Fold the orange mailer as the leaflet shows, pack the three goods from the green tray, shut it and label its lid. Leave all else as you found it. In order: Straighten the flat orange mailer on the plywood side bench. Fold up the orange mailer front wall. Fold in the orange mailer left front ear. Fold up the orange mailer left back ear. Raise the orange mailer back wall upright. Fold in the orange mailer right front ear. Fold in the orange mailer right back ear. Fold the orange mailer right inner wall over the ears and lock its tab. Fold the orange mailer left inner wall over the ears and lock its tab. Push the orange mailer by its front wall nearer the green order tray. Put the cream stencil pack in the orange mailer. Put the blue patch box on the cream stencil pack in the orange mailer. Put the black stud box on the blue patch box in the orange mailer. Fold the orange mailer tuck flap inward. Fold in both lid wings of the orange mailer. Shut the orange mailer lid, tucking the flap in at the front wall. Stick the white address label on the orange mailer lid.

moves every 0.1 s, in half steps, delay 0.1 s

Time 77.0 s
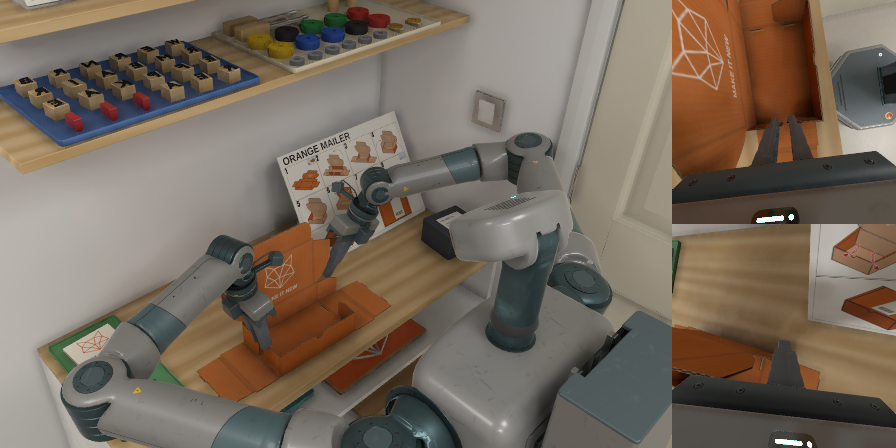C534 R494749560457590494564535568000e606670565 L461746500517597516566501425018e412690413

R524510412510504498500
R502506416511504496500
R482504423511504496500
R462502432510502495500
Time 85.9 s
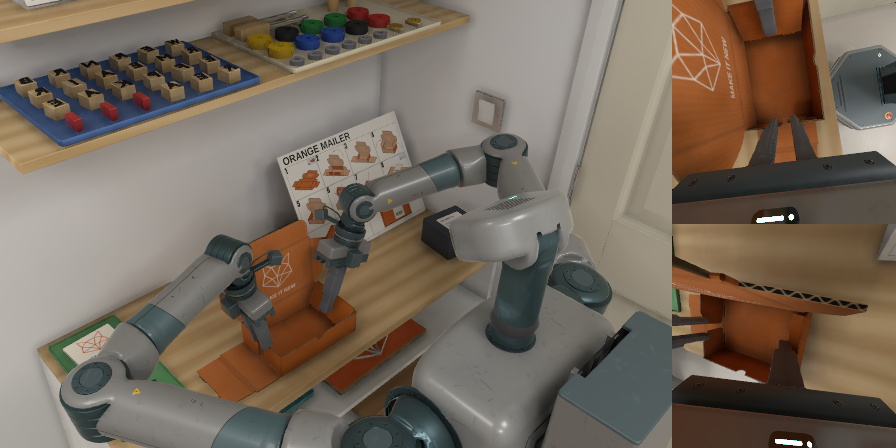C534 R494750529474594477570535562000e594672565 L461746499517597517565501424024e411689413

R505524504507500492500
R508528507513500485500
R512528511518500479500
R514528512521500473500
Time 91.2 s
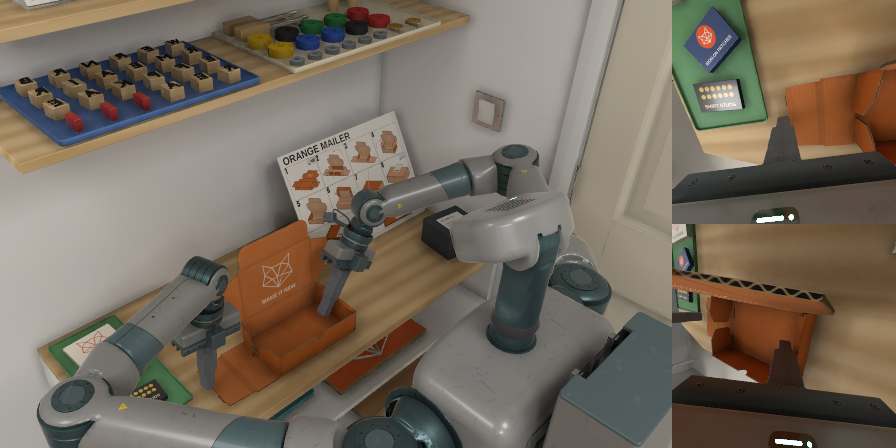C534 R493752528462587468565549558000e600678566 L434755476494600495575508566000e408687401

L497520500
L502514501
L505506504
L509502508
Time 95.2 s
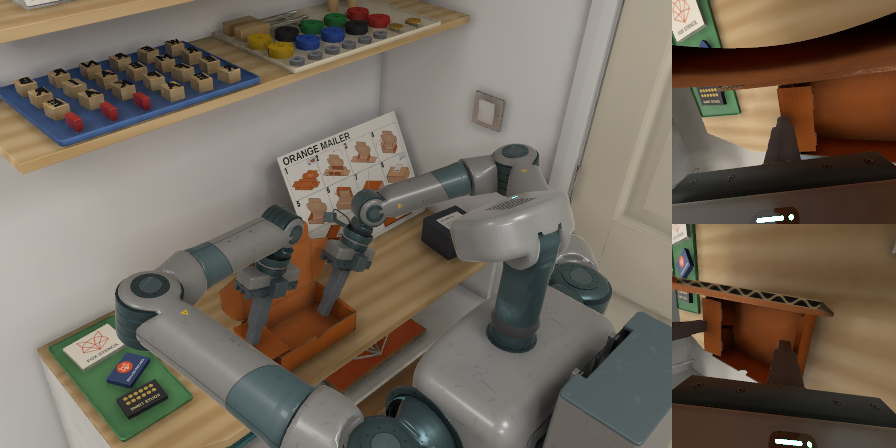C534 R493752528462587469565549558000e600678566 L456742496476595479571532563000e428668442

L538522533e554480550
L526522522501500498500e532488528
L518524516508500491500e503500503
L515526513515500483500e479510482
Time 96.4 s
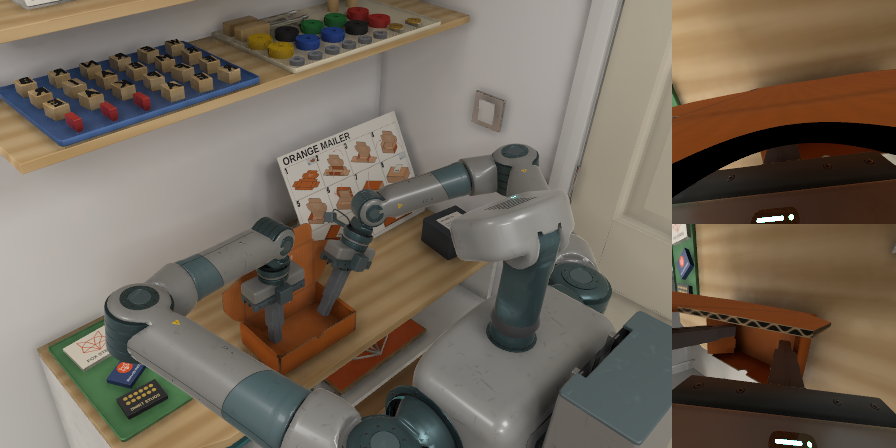C534 R493752528462587468565549558000e600677566 L467750506502600502575497566000e421673433

L486492488533500462500
L484494488532500464500
L487502491522500474500
L490512494
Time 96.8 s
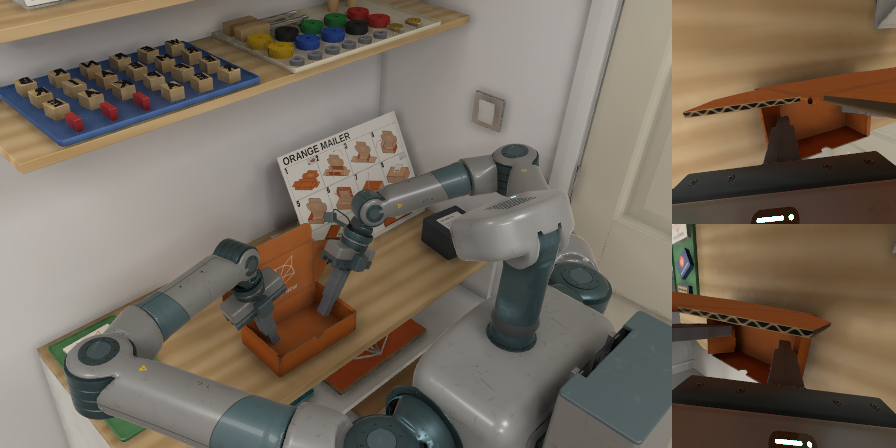C534 R493752528462587468565549558000e600677566 L466750505524595521571468562000e412682415

L494518498501500498500
L494522498493500508500
L491526495487500515500e511482533
L488526492482500521500
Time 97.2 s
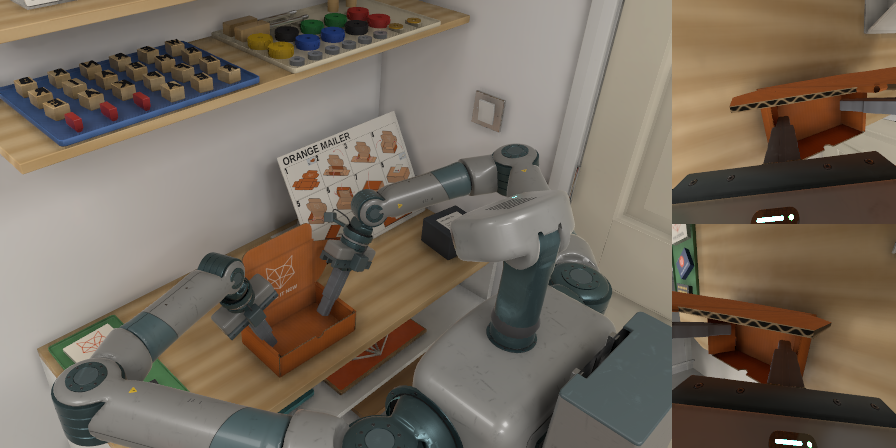C534 R493752528462587468565549558000e600677566 L465751504529592526570461561000e410686410

L485528490476500524500
L485526487473500527500
L485524487475500529500
L484520488475500529500
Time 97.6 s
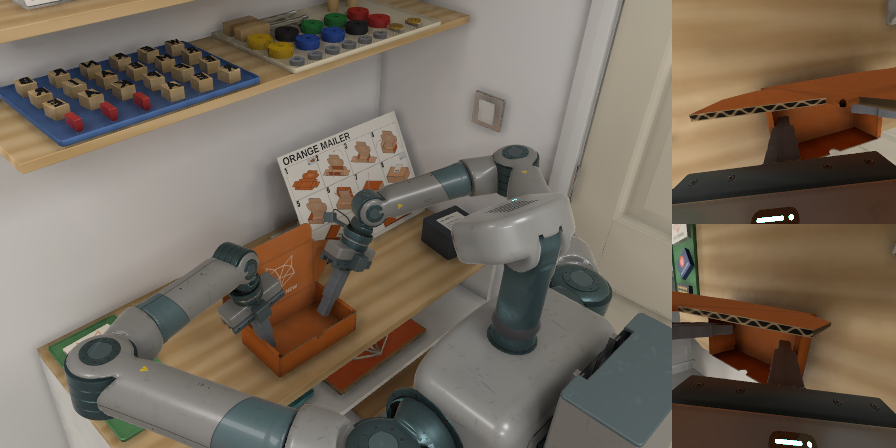C534 R493752528462587468565549558000e600678566 L464752503517597515573477564000e413680418

L486518488476500527500
L486516488479498524500
L489516491485500517500
L491518492
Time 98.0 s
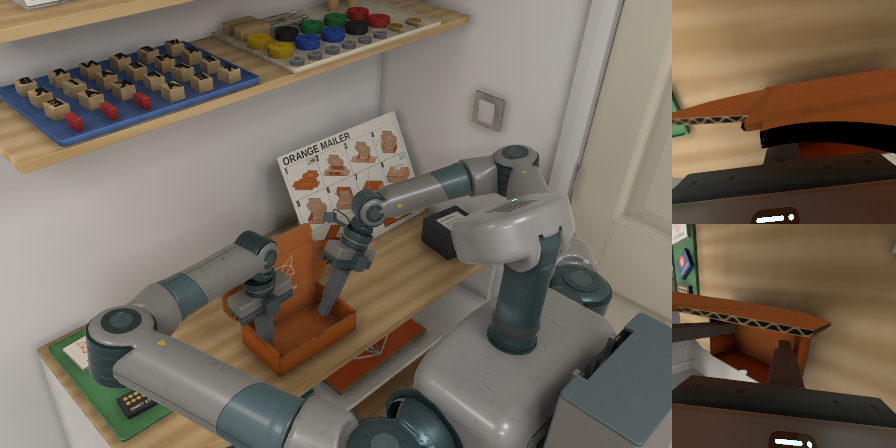C534 R493752528462587468565549558000e600678566 L463754502503600502575496566000e418676428

L492524493497500503500
L492530493500500500500
L494534495503500497500
L495534496505500494500
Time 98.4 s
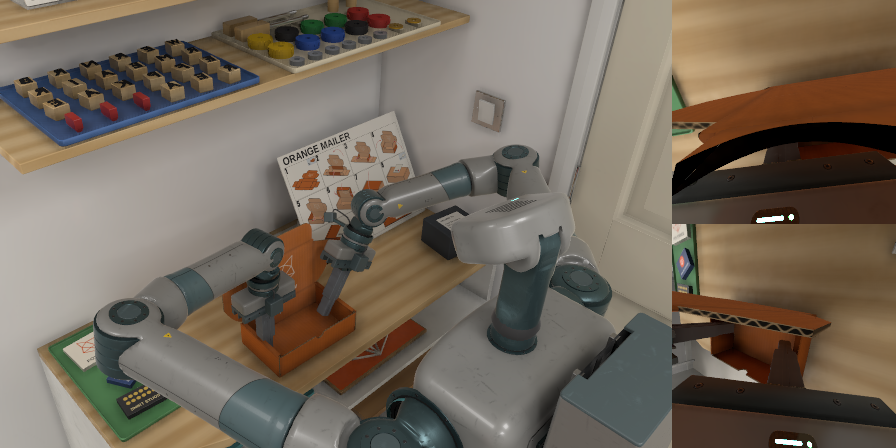C534 R493752528462587468565549558000e600678566 L463754502499600500575501566000e419675430

hold
L494534495
hold
hold
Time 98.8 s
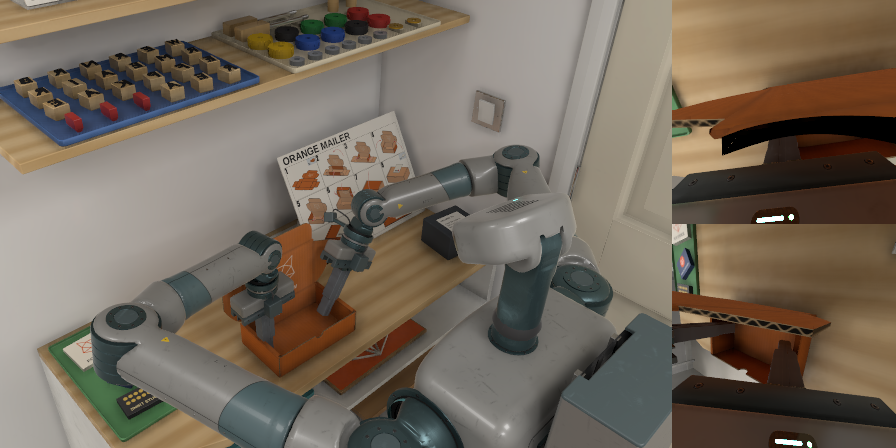C534 R493752528462587468565549558000e600678566 L463755502501600502575498566000e418676429

hold
hold
hold
hold
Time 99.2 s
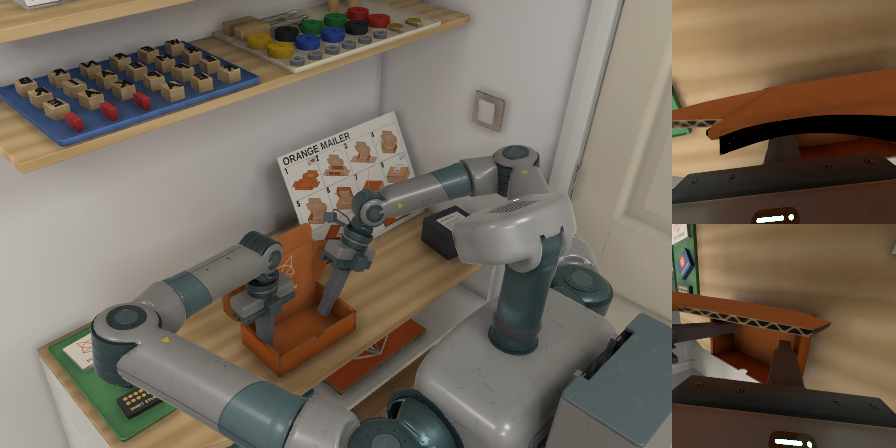C534 R493752528462587468565549558000e600678566 L463755502501600502575498566000e418676429

R498506496 L500510497497500500500
R497482492498500499500 L506486500496500502500
R499452477508500494500 L510446504497498503500e511460515
R506424460518502489523 L512408505503498503510e507438504
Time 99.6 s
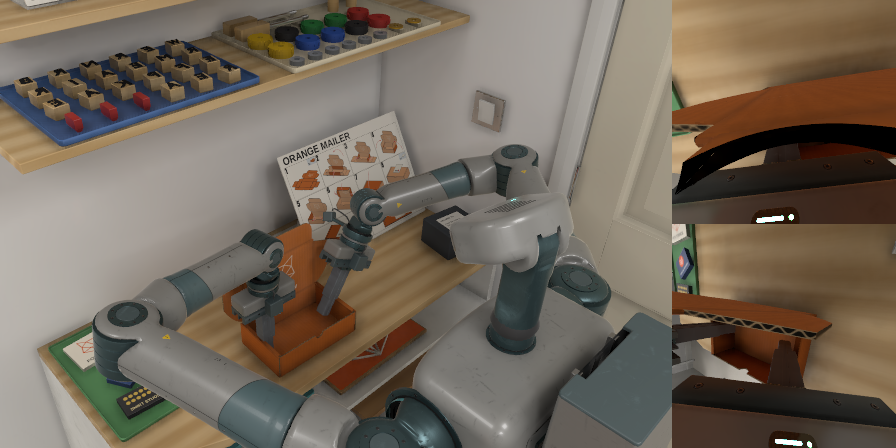C534 R492751528463587468566549557000e599678565 L463754502500600500575500566000e419676430

R520416432527502484500 L504394495506498502509
R532436409533502481540 L487412478505498504508
R532470395534504479522 L455444455505496504500
R523500389534504479525e376432474 L424468435503496503521
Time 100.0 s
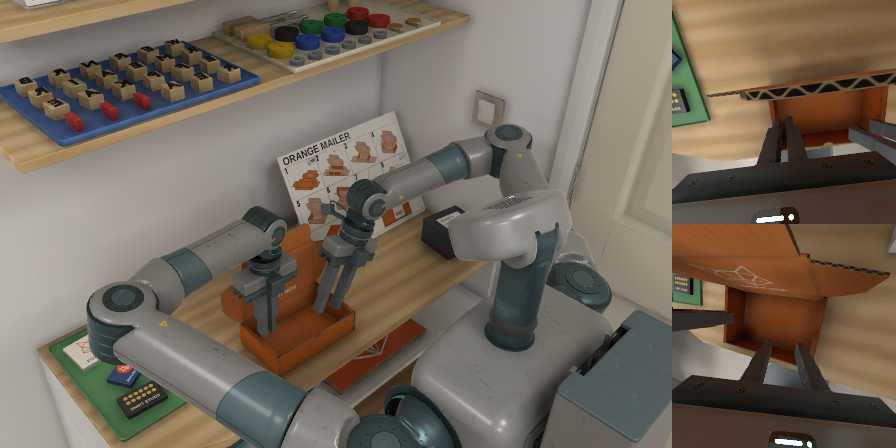C534 R495739517470594482570534563045e593665564 L463739501498600502574500567019e419666429

R509532399533504481500e349452463 L406484422503496503500
R497556412531502480522e336470454 L397492423503498503513
R489584443531502480500 L390500449505498504500
R481596476530502481500 L381506478505498504512
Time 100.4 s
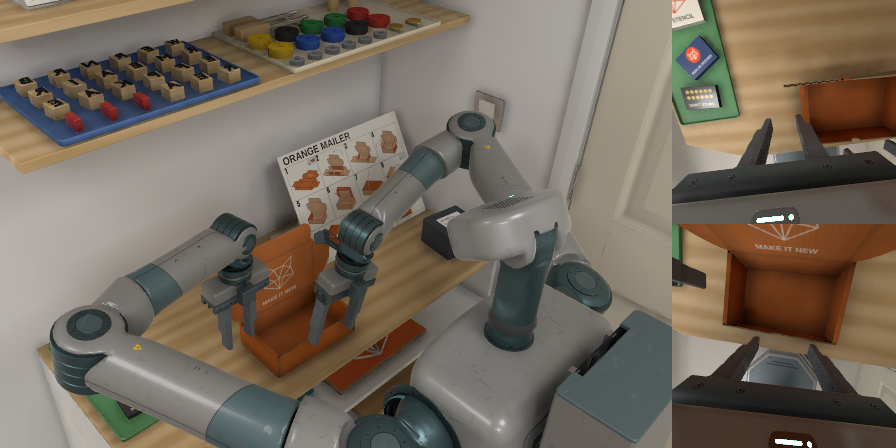C534 R497744501481598501574513566090e571655559 L448736490496600504573500568043e412664413

R471576515522502487500 L373512508503496505500
R459544547 L370514527502496504514e493516486
R452516567504498498500 L369516531503496505500e497514497
R450504575 L369514531503496505513
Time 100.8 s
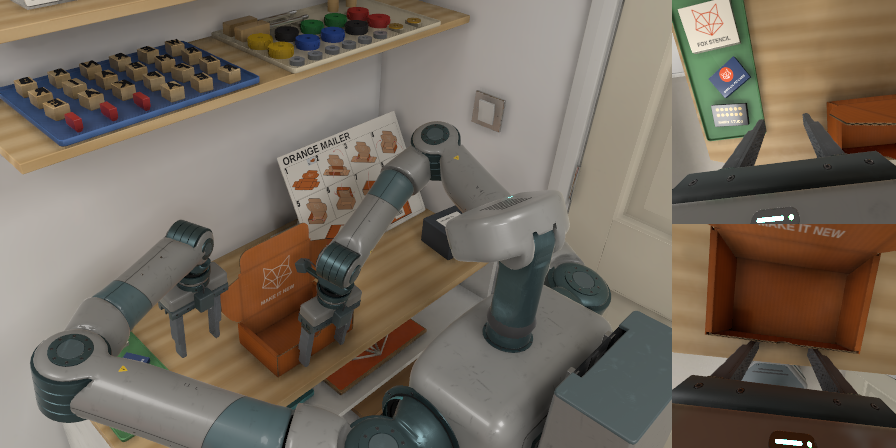C534 R491756503489599513575500566090e553659553 L427738490495600506572500569069e409667404

R448502577 L370516530505496507500
R448500577502498501500 L369518531506498505514
R445500577502498501500e505508504 L367520533506498505500
R449500573 L369522534505498507513
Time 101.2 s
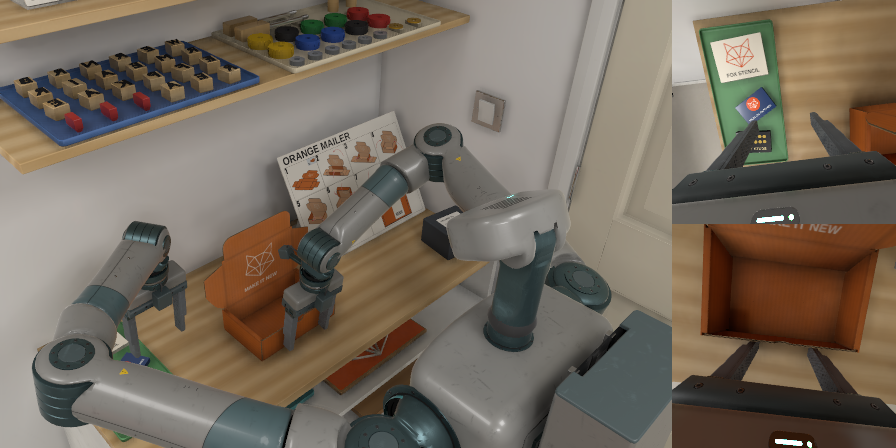C534 R482756516489599513574500567090e555661554 L405741495493599508571500571096e409669404

R464500553502498501500 L369522537506496508500
L371524541506496508513e518524556
L371524544506496508500e524528572
R500498503 L378524542e534526583
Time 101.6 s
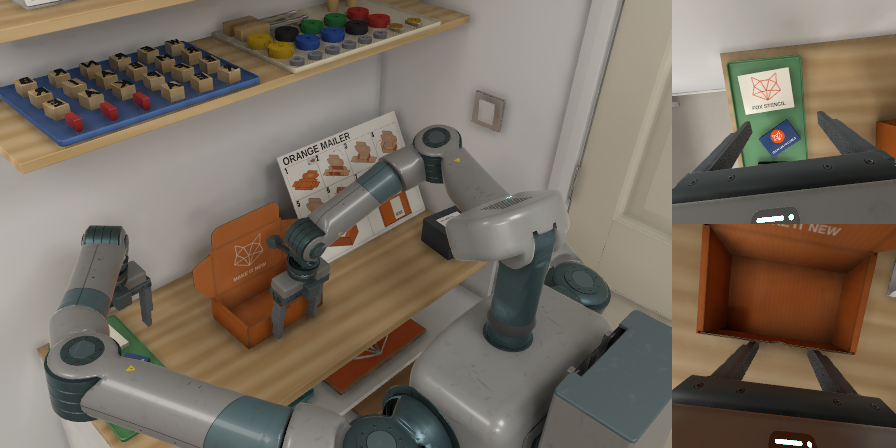C534 R477757524489599513574500568090e555661554 L386745500490599510570500572122e410674410

L414518531503498505500
L454508518
hold
hold
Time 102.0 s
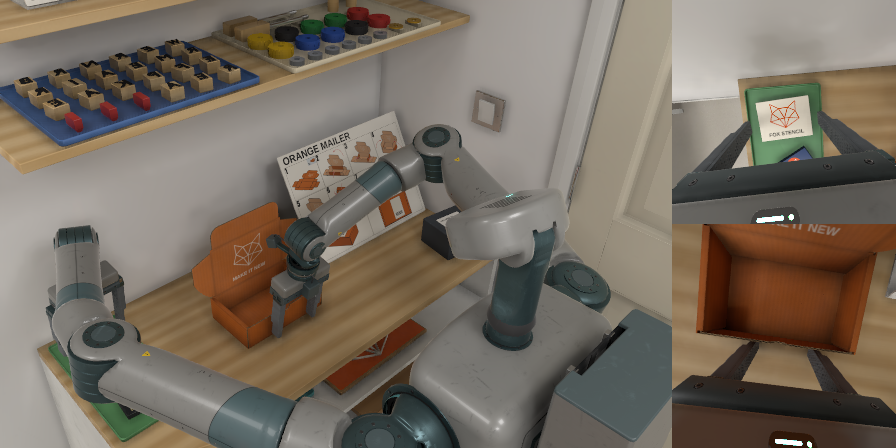C534 R476757525488598513573500568090e555661554 L369748505489599511569500573122e414677420

hold
hold
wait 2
R504498498 L506496500
L507496498
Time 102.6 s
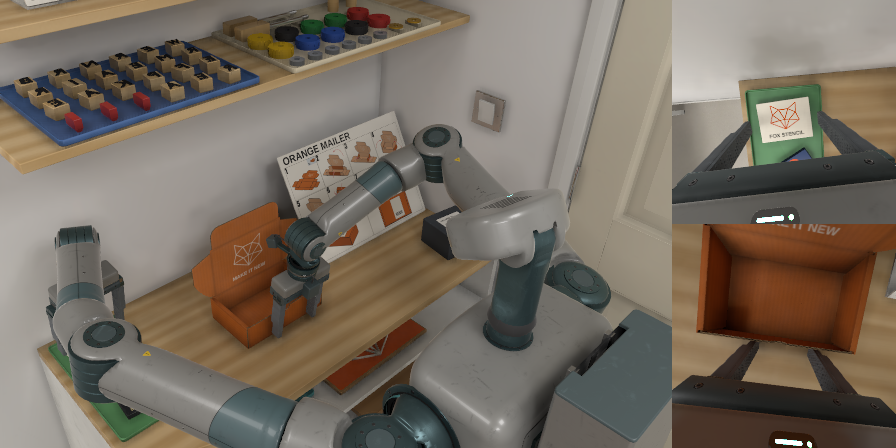C534 R476757524488598513573500568090e555661554 L369748506487599512569500573122e414677420

hold
hold
hold
R509492492 L504516498
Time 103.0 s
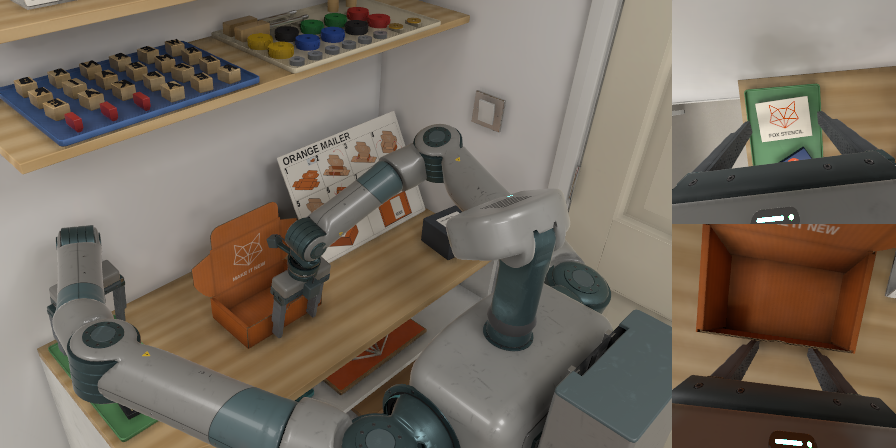C534 R477756524488598513573500568090e555661554 L369748506487598512569500573122e414676420

R519484487500502500494 L505532497
R539464495497516500500 L507542495
R559446509496530499494 L505538497
R571434525494542498500 L504528498
